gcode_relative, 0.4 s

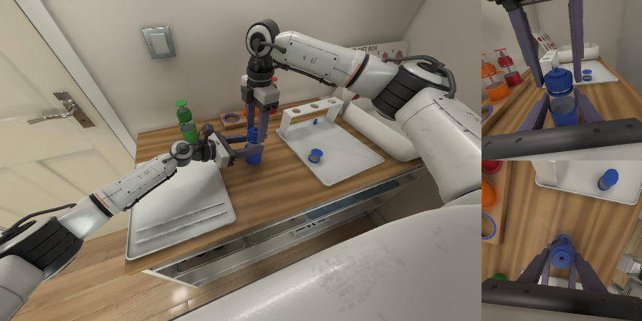R 530 -221 996, 0 0 -100, -100 -10 0, 62. L 530 -223 945, 14 -95 -27, -99 -15 0, 57. Base. Head -20 49. Camera 143 -27 1342, 62 -23 -75, -34 -94 0

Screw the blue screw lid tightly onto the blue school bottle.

T1 G91 G1 X0.0 Y0.0 Z0.0 A0.1 B0.1 C46.8 S62.5
T2 G91 G1 X0.0 Y0.0 Z0.0 A0.0 B0.0 C0.0 S47.1
